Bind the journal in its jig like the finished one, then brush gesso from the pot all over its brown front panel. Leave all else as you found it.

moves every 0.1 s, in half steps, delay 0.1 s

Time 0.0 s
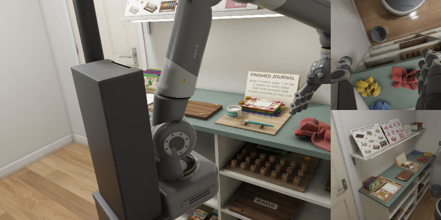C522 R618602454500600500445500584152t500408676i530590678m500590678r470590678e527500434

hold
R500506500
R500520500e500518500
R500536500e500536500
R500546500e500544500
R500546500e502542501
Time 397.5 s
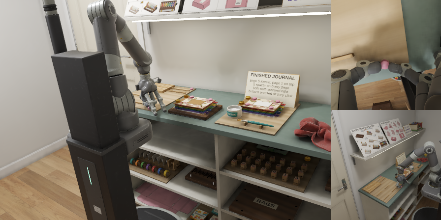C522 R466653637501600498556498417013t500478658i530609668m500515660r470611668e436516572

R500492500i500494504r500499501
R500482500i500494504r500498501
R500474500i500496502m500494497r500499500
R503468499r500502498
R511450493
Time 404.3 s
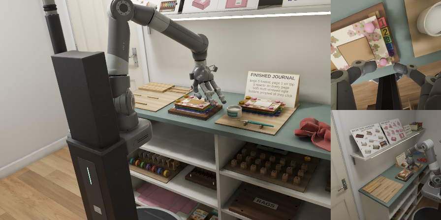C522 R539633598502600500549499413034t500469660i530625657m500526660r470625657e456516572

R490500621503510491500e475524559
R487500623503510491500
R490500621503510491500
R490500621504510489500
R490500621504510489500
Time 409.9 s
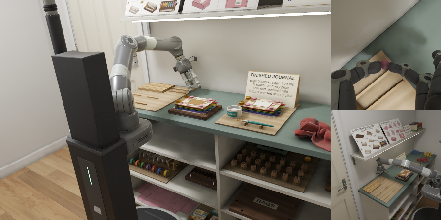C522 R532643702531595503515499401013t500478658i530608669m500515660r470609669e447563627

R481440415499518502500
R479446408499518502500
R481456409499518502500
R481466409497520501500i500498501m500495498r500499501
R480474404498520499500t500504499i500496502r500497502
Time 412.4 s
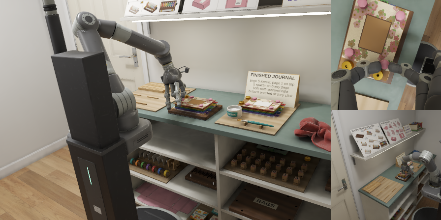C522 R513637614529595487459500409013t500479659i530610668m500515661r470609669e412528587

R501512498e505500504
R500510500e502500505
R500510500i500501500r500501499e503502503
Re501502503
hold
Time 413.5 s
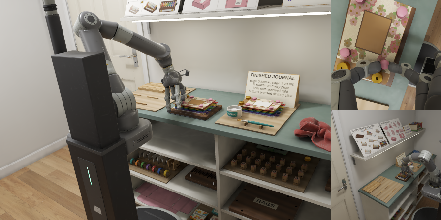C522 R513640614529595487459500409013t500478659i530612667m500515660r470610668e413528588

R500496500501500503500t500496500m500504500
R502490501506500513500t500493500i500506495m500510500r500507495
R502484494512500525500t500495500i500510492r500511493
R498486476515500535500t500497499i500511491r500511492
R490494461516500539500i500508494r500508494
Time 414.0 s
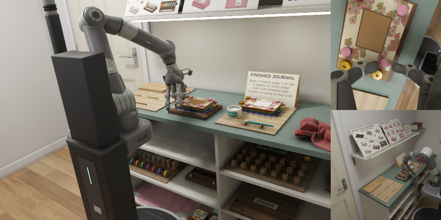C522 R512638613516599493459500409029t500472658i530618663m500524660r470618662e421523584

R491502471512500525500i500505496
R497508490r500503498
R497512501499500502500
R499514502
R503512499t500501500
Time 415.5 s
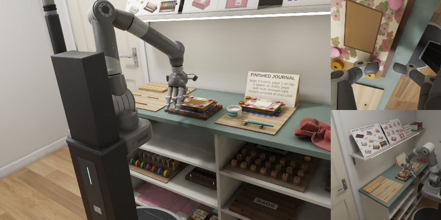C522 R511640609501600501459502409029t500473657i530624657m500525660r470623659e435517576

R501452498
R500450500t500501498e490490473
R500472500t500502496
R500492500t500502496
Rt500501497
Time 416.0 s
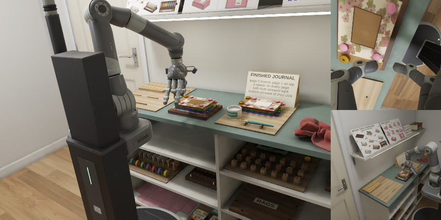C522 R511630609500600500459500409031t500471660i530624657m500525660r470623659e432515570

hold
Rt500500499m500501500
Rt500493508i500496504m500508507r500498502
Rt500475518i500485511m500528517r500487509
Rt500454520i500476516m500549518r500481513
Rt500446510i500474515m500553509r500475515
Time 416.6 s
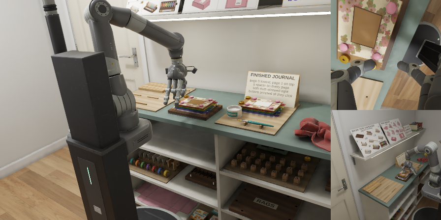C522 R511630609500600499459500409063t500457671i530615665m500544674r470614666e432515570

Rt500463502i500480510r500486507
Rt500478496m500517497r500495501
Rt500490497
hold
R503500497t500502499i500495500m500496500r500495499
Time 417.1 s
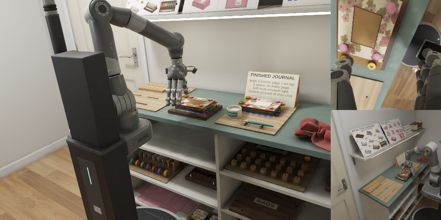C522 R511630609500600499459500409152t500409676i530591678m500590678r470592678e432515570

R515500488t500512500i500487501m500488500r500486501
R531502477500502500500i500488500m500488500r500487501
R552504461500506500500t500510500i500489500m500489500r500488500
R566504451500506500500t500507500i500489500m500489500r500489500
R572502445500506500500t500506500i500489500m500489500r500489500e538510532
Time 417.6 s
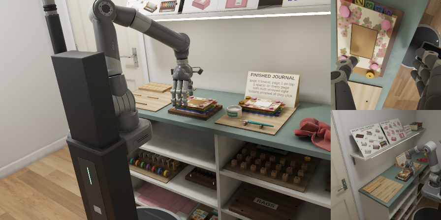C522 R519631602500600499457499410130t500422676i530575678m500575678r470575679e437515571

R573502441501506498500t500506500i500489500m500489500r500489500e530524561
R575504443501506498500t500507500i500489500m500489500r500489500e538528566
R575506441500508500500t500508499i500489500m500489500r500489500
R578506440500508500500t500508499i500489500m500489500r500489500
R577504442501506498500t500509499i500489500m500488500r500489500
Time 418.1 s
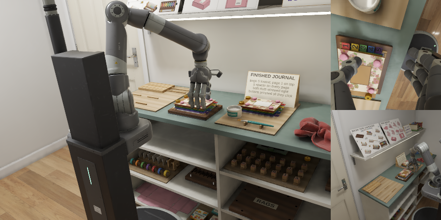C522 R540632586499600500451500413102t500432676i530557678m500557678r470558678e450520583

R577502442499506497500t500509500i500488500m500488500r500489500
R578502440499508497500t500510500i500488500m500488500r500488500
R579504438501508498500t500511500i500488500m500488500r500488500
R579504436501506498500t500511500i500488500m500488500r500488500
R581504437501506498500t500511500i500488500m500488500r500487500
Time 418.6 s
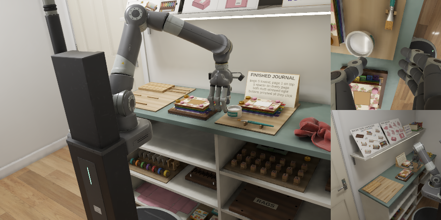C522 R562633570499600500446500416071t500445676i530540678m500539678r470541679e470526588

R580504441501508498500t500512500i500487500m500487500r500487500
R578504440501508498500t500512500i500494500m500494500r500493500
R578504440499506497500t500512500i500494500m500494500r500494500
R570504446499506497500t500512500r500496500
R560502455501506498500t500513500
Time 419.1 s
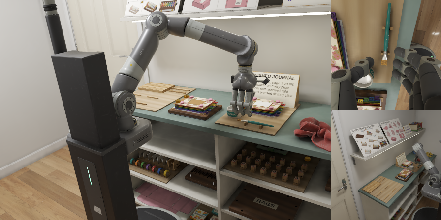C522 R584634553500600500440499420041t500461676i530526678m500526678r470527679e493536585

R545500467501504498500t500502499i500498499r500498499
R532500475t500503499i500497499m500497499r500497499
R517502487501502498500t500505500i500499500m500500499r500499500
R508500494t500504500i500499500m500499500r500499500
R503498497t500505499i500499500m500499500r500498500
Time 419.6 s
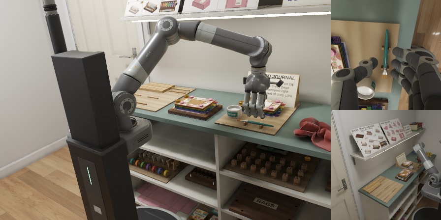C522 R594635546500600500438500422029t500471676i530523678m500523678r470523678e504542580

Rt500501500i500501500m500501500r500501500
Rt500502500m500501500
hold
R500500500
R500514500
R498534499
R498546499
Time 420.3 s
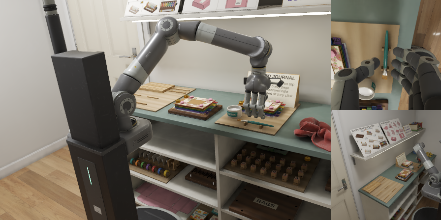C522 R594636546500600500438501422027t500474675i530524678m500524678r470524678e505543580

R498546499
R500536500
R500526500
R500516500
hold
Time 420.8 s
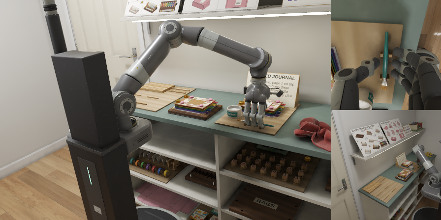C522 R594647546500600500438500422026t500474675i530524678m500524678r470524678e508547582

hold
hold
hold
Rt500504500i500495500m500496500r500495500
hold
Rt500504500i500495500m500496500r500495500
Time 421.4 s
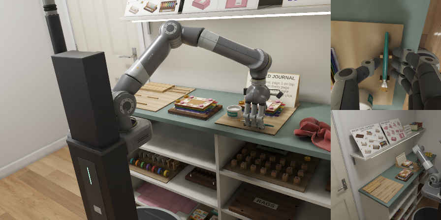C522 R594647545500600500438500422023t500475675i530522678m500522678r470522678e508547582

Rt500504500i500495500m500496500r500495500
Rt500504500i500495500m500496500r500495500
Rt500504500i500495500m500496500r500495500
Rt500504500i500495500m500495500r500495500
Rt500504500i500495500r500495500
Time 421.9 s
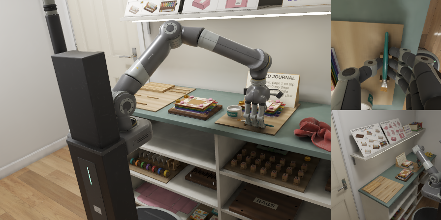C522 R594647545500600500438500422012t500481675i530515678m500516678r470515678e508547582

Rt500499500i500495500m500495500r500499500
Rt500501500i500499500m500499500r500498499
Rt500510496i500496498m500496498r500494497
Rt500520492i500492496m500492497r500490496
Rt500524489i500489495m500489496r500487495
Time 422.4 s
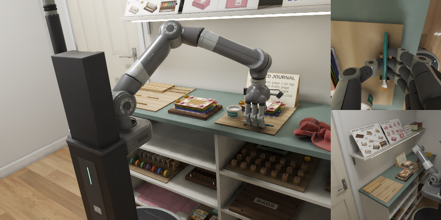C522 R594647545500600500438500422007t500482676i530511678m500513678r470513678e508547582

Rt500522489m500490495
Rt500522489i500488495m500489495r500487495
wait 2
R500492500
R500482500
R500474500498500499500
R499470504496500499500
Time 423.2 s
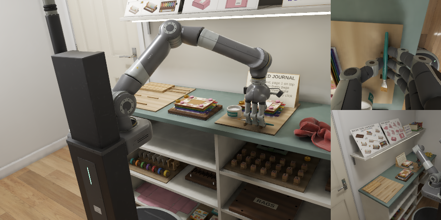C522 R594645545500600500438501422005t500484675i530511678m500512677r470512678e507546582

R496456511493500491500
R492440516485500482500
R490430524478500473500e410450534
R490430530471500467500e392442526
R488434534470500464500e390450523
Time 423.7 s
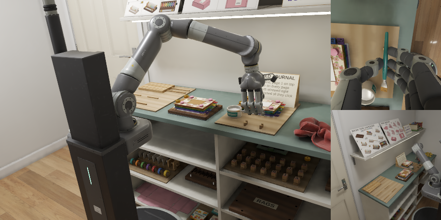C522 R593632549514598489438500422005t500484675i530511678m500512677r470512678e494538587

R487442538470502464500e397468528
R487460542473502467500e411492543
R488478547476500471500e425518563
R485490556474500472500e425544588
R483498568473502469500e419570605
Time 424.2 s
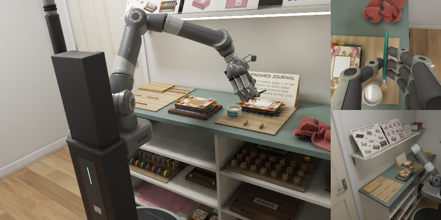C522 R590618559543584466438501422005t500484675i530511678m500512677r470512678e467531597

R483502566474502470500e425584601
R487502550481500476500e440580581
R492502529488500485500e461558552
R495502513493500491500e480534527
R498502506
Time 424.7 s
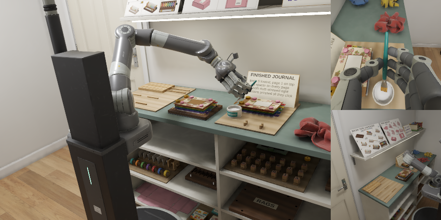C522 R587617573561563452437501422005t500484675i530511678m500512677r470512678e450550619

hold
hold
hold
R497514501503500503500
R492530504506500506500
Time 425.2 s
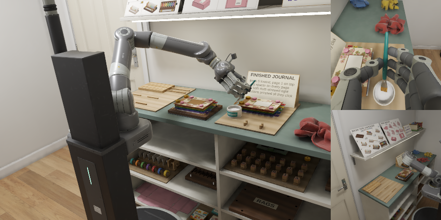C522 R586618574562562451437500422005t500484675i530511678m500512677r470512678e449552620

R492534504504500506500
R492534504
R494532504
R494530504
R497518503502500501500
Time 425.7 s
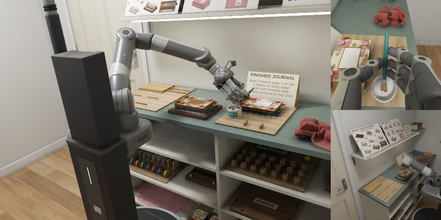C522 R584627575560565452437500422005t500484675i530511678m500512677r470512678e450553621

hold
hold
hold
hold
hold
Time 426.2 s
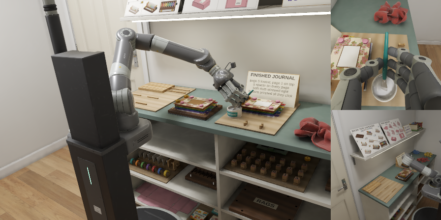C522 R584629575559565453437501422005t500484675i530511678m500512677r470512678e450553621

R501490498
R503480497
R504478495
R504478495
R506478496
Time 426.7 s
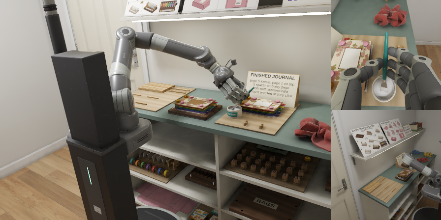C522 R585625575559565453437501422005t500484675i530511678m500512677r470512678e450552620

R503478497
R503478497
R497478501
R478478514
R456476529
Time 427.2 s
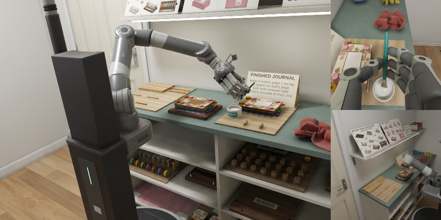C522 R585619574559565453437501422005t500484675i530511678m500512677r470512678e449549618

R432472544e424502499
R413474555e406506497
R400480563e396514496
R395490565e394524495
R394500567e400530491
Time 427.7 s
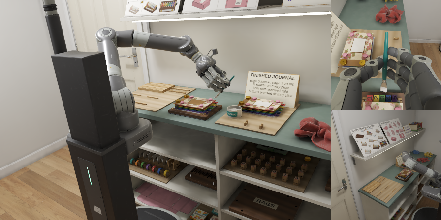C522 R562612589560565454438501422005t500484675i530511678m500512677r470512678e427550617

R397508566e407534487
R404516562e418534486
R416522553e432532487
R438520538e453524490
R460514524499502502500e473514493
